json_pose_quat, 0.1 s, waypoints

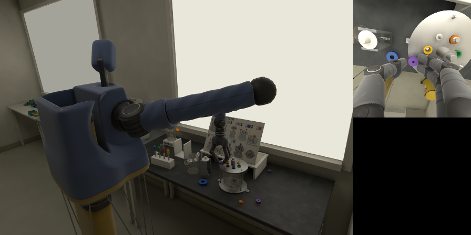R 617 -305 190, 0 0 -100, 21 -98 0, 25, tips 0 -24 176, 15 23 178, -15 23 178. Base. Camera -448 -1109 954, 63 71 -33, 73 -68 -6
{"arm": {"position": [0.617, -0.305, 0.190], "rotation": [0.002, 0.994, 0.107, -0.002], "gripper": 0.025, "thumb": [0.000, -0.024, 0.176], "index": [0.015, 0.023, 0.178], "middle": [-0.015, 0.023, 0.178]}, "base": [0.000, 0.000, 0.000]}

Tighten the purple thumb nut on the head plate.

{"arm": {"position": [0.615, -0.306, 0.185], "rotation": [0.002, 0.920, 0.393, -0.002], "index": [0.015, 0.023, 0.179]}}
